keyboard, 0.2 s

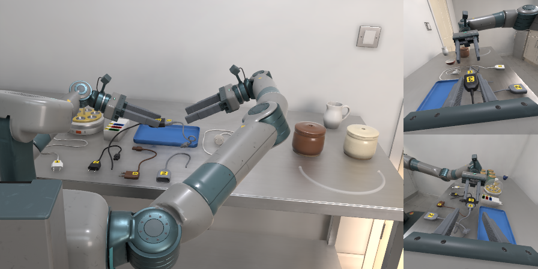R -11 546 1393, -89 45 -2, -2 0 100, 70. L -120 572 1389, 95 31 2, 2 0 -100, 42. Camera 691, 2 40 91, 100 -5 0

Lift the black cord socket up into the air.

L> x10
